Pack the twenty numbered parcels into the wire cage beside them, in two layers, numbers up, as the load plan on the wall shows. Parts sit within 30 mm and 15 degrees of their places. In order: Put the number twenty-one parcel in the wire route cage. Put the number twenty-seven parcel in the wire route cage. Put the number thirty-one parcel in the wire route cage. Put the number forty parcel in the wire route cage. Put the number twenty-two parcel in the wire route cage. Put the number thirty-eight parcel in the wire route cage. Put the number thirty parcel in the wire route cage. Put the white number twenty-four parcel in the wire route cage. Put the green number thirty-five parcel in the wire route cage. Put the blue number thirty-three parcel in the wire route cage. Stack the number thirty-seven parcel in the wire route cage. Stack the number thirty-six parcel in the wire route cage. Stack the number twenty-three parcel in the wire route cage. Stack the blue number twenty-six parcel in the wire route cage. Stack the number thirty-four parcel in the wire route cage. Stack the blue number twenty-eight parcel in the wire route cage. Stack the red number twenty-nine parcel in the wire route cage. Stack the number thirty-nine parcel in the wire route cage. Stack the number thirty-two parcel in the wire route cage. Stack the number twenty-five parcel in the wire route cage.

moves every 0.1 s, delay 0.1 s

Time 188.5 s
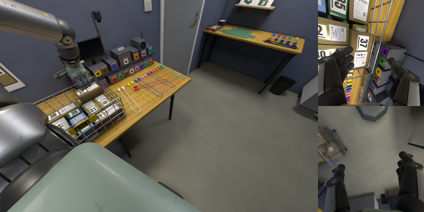C549 R614555276499600500447499584126t500425645i523574647m500574647r477574647e610486201 L382598384462590522422456545085t500552645i523449647m500449647r477449647e398498303 E529549

L460495497494476483500
L459499496495476483500
L462503496497478484500
L466507497498479485500
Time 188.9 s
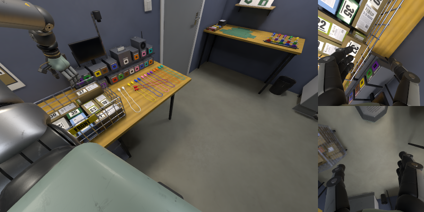C549 R614555276499600500447499584126t500425645i523574647m500574647r477574647e610486201 L365597382482598503403482516085t500552645i523449647m500449647r477449647e395507309 E529549

L475511497500482487500
L485512498501487491500
L493507498501493495500
L498501498
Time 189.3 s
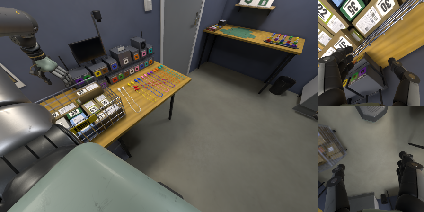C549 R614555276499600500447499584126t500425645i523574647m500574647r477574647e610486200 L356603382500600500400500492085t500552645i523449647m500449647r477449647e393516314 E529549

hold
L501498499500500501500
L501499499
hold
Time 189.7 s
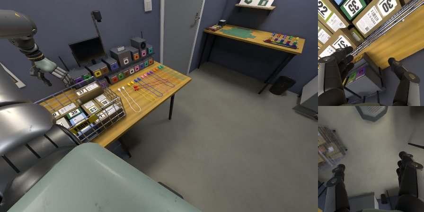C549 R614555276499600500447499585126t500425645i523574647m500574647r477574647e610486201 L356603382500600500400500491085t500552645i523449647m500449647r477449647e393516314 E529549

hold
B497504505
B492512515
B486521526
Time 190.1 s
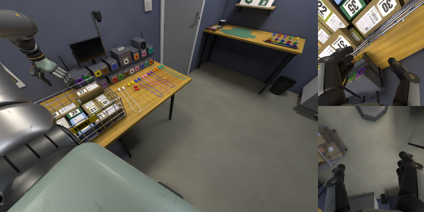C549 R613555276499600500447499585126t500425645i523574647m500574647r477574647e608486201 L355602382499600500400499491085t500552645i523449647m500449647r477449647e389516313 E529549

B481529535
B476536543
B471542551
B467546559
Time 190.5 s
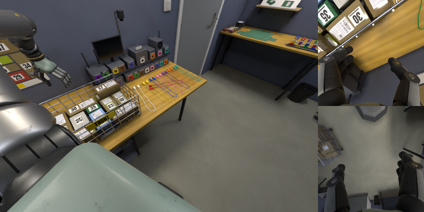C549 R613555276499600501446499584126t500425645i523574647m500574647r477574647e606486202 L355603381499600500400499491085t500552645i523449647m500449647r477449647e387516311 E529549

B465549563
B462552567
B461554570
B461554569
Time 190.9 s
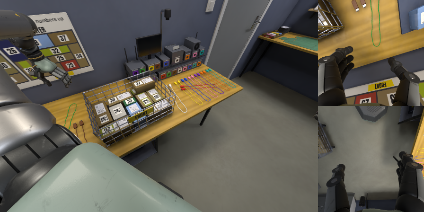C549 R613555276499600500447499585126t500425645i523574647m500574647r477574647e606486203 L355603381500600500400500491085t500552645i523449647m500449647r477449647e386516310 E529549

B461554569
B463551565
B467546559
B470542554
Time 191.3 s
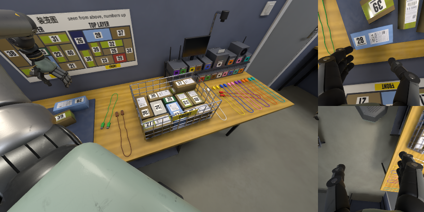C549 R614555276500600500447500584126t500425645i523574647m500574647r477574647e609486202 L356604381500600500400500491085t500552645i523449647m500449647r477449647e389516311 E529549

B474537547
B479531539
B485524529
B490515519
